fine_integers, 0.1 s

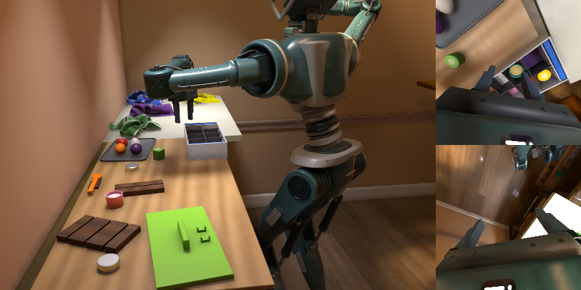R 296 -293 1160, 0 0 -100, 0 100 0, 110. L 405 258 963, 1 0 -100, 5 -100 0, 55. Base. Camera -722 1138 1332, 69 -65 -32, -69 -72 -2
29568,-29342,115955,10,31415,13,11000,40541,25767,96329,-31359,-734,-94,5457,0,0,0

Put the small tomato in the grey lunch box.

29575,-29311,116006,3,31412,8,11000,43526,29979,96429,-31362,-737,-85,5457,3,-1,-3
